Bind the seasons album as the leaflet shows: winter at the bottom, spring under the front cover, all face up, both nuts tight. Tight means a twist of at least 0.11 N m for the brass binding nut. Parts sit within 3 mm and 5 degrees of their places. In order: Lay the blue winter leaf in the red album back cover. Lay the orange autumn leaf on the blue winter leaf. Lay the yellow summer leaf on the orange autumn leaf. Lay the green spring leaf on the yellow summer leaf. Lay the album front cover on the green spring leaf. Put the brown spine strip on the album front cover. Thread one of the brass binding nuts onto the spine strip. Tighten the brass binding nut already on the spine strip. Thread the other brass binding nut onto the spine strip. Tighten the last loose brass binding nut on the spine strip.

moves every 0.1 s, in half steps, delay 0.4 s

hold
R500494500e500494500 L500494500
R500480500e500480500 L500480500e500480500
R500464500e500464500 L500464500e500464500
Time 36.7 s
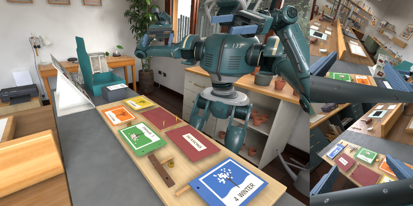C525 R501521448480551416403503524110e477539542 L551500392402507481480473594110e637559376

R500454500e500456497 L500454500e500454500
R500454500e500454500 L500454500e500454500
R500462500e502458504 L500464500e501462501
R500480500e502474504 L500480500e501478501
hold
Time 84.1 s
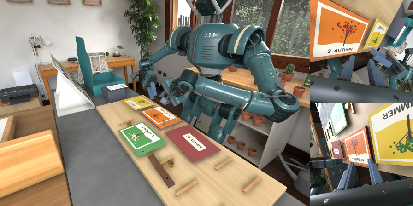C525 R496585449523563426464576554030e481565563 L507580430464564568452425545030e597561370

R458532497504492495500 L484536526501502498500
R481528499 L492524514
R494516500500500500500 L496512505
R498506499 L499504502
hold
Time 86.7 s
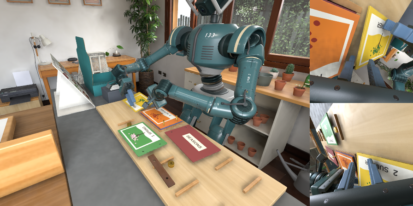C525 R471594447542564436465577554029e477565551 L492595453471563572452425546030e576571383

L498500499501500498470
hold
hold
hold
R502506501 L497496501499500502500
R500488504 L495480502501500503500
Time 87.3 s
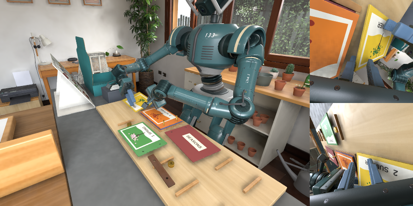C525 R470594447542564436465577554029e477565551 L492595453472563572451426545021e576571383

R497462507 L495460502505500504500
R495430513 L493436502509498505500
R492404516 L492420499510496506500
R490392520500498500500 L492410499513496505500
R493396519500496500500 L494406500511498504500
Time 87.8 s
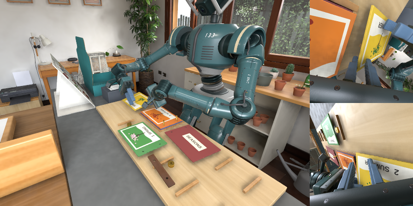C525 R470591448542565436465576554030e476563551 L491591453469559574453422542015e576571383

R502420516497488503500 L503414499505504504500
R514446514492480505500 L510424497501510509500
R521466512489472506500 L521454495497518514500
R525474514486466508500 L529480492493526519500
R527480513486464508500 L531494491492530521500
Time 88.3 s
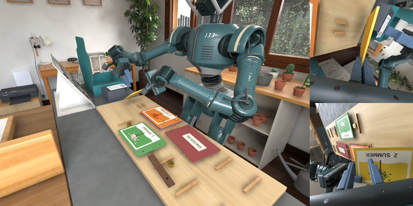C525 R468567452543564437463576553030e472555553 L489570453464549579457416533003e575567381

R529480513486464508500 L532496489493532523500
R528478515486464508500 L534498490493532523500
R528478515486466509500 L533498491491530522500
R527480514486466509500 L533498491491530522500
R528480515486464508500 L534496489493532523500
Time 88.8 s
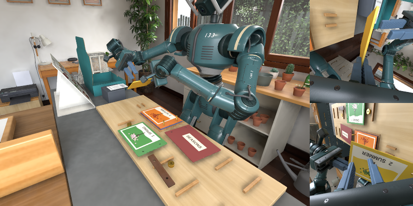C525 R475558456557561444444578528030e470553550 L497561451475548584482413545003e575563378

R527480514486464508500 L533498487493532523500
R527480514486464509500 L532498489491532522500
R526480516488464510500 L534498489491532522500
R526480516488466508500 L534498489492530521500
R527480514486466508500e493488484 L533498487494530521500
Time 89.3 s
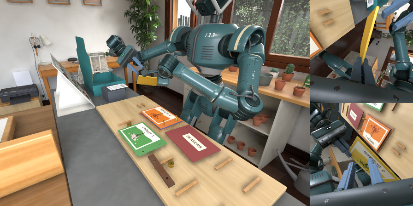C525 R482552460568559457434575498030e469552546 L506561448488551585514416552003e576563377

R525482512486466508500e491480486 L533498487493532523500
R530486499489472506500e492484477 L532500489491532522500
R535488481492480505500 L532500489492528521500
R533494470497488503500 L525498490494522515500
R526498465 L516498493496516511500
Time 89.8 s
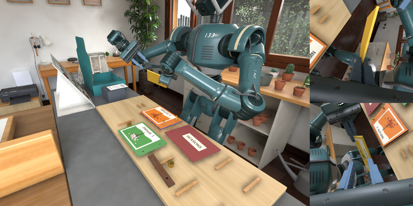C525 R488547464574560471433568470030e468551542 L514560446500555583543425550003e577562376

R516500476 L507500498
R506500490 L503500499501504503500
hold
L500500500500500500500
hold
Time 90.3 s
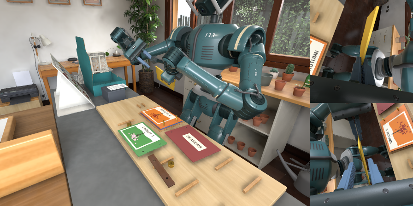C525 R496545458576561478436564458030e467549534 L520560443509561579563436543003e577560375

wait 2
B500501500
B500504500
B500508500
B500512500
R501500498 B500515500
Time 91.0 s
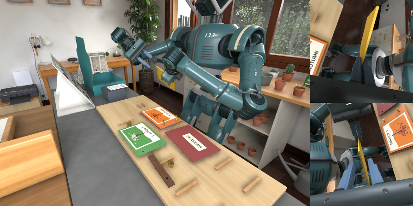C525 R497545457576561478436564458030e467549533 L520560443509561579564436542003e578560375

B500518500
B500521500
B500524500
B500527500
B500529500
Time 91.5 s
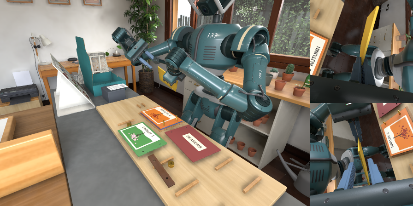C525 R499545453576561478436565458030e469549529 L523560439509561579564436543003e580560371

B500531500
B500533500
B500535500
B500536500
B500538500
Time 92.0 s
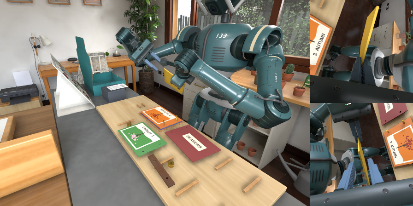C525 R507545441576561478436565458030e478549515 L531560427509561579564436543003e589560357

B500539500
B500540500
B500540500
B500540500
B500540500
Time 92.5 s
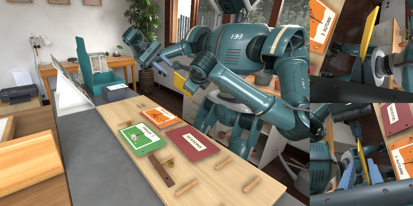C525 R517545427576561478436565458030e487549502 L540560413509561579564436543003e598560344

B500539500
B500538500
B500538499
B500536499
B500534500
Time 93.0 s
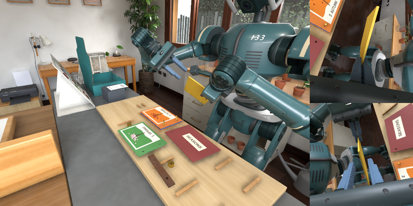C525 R530545407576561478436565458030e501549481 L554560393509561579564436542003e612560323

B500532500
B500530500
B500528500
B500526500
B500523500
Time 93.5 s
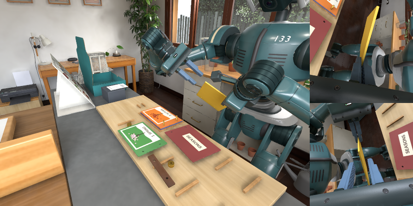C525 R540545392576561478436565458030e510549468 L563560378509561579564436542003e620560310

B500520500
B500517500
B500514500
B500510500
B500507500
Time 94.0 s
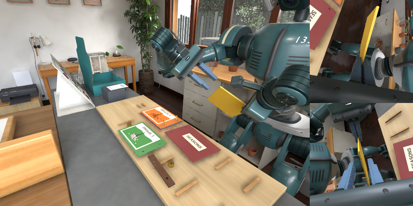C525 R548545380576561478436565458030e518549456 L571560366509561579564436542003e628560298

hold
hold
hold
hold
hold
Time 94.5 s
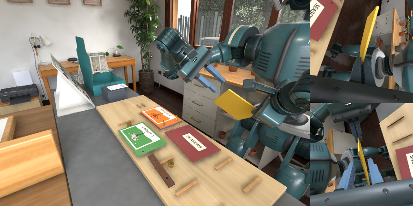C525 R551545375576561478436565458030e522549450 L575560361509561579564436542003e632560292

R506504496502498501500
R513508494
R521514491501496503500
R525518490501496503500
R527520491
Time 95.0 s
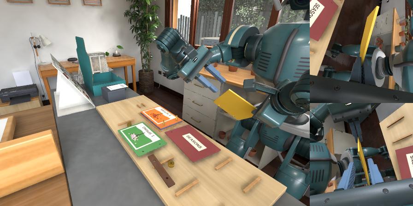C525 R551545375576561478436565458030e522549450 L575560361509561579564436542003e632560292

R524520492
R519516495
R514512497
hold
hold
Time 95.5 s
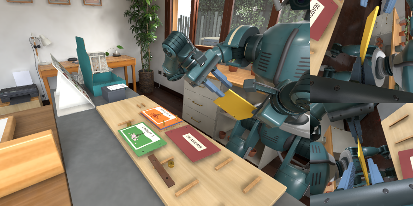C525 R557549372576562480436564457030e522550448 L575560361509561579564436542003e632560292

hold
R500500500500500500470
hold
hold
hold
hold
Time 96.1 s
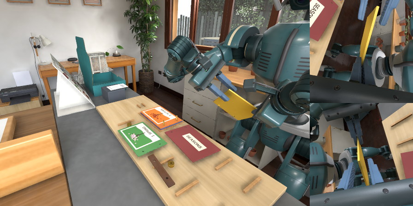C525 R560552372576562480436564457030e523552448 L575560361509561579564436542003e632560292

hold
hold
hold
L500500500500500500527
hold
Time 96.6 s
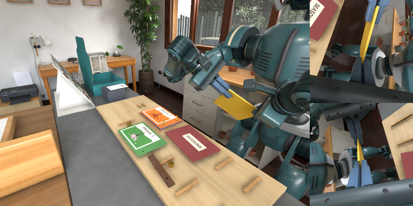C525 R560552372576562480436564457003e523552448 L575560361509561579564436542003e632560292

hold
hold
hold
hold
L500498496
L500492489
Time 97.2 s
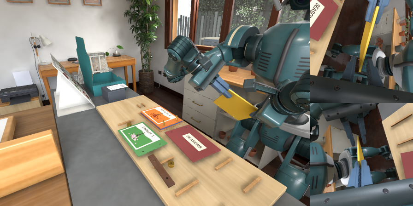C525 R560552372576562480436564457003e523552448 L575560361509561579564436543029e632560292

L498482478
L496474466
R496500499501504498500 L501474458
R490504494497510497500 L511482455
R483510489494520493500 L520490454
R475514486491528490500 L526496454
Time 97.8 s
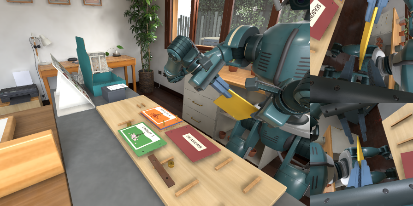C525 R560552372576562480436564457003e523552448 L575557357509561579564436542030e632558291

R466514487491534490500 L526500459
R463514490489536489500 L519502467499498497500
R462512494490536488500 L505502481500494496500
R458510499490534488500 L487504499500488494500
R454510504489534489500 L473506513501486492500
